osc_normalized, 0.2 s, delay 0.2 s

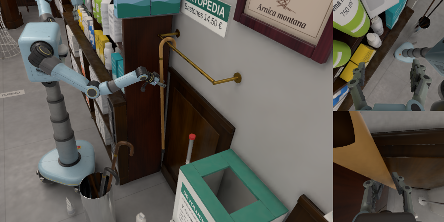R 753 -281 1156, 70 36 -61, 37 -92 -11, 19. L 260 341 1407, 26 -26 -93, -71 -70 0, 104. Camera 361 -1724 2070, 23 76 -61, 97 -24 7

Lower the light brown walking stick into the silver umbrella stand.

[-0.001, 0.000, 0.196, 0.000, 0.000, 0.000, 1.00, 0.000, 0.000, 0.000, 0.000, 0.000, 0.000, -1.00]
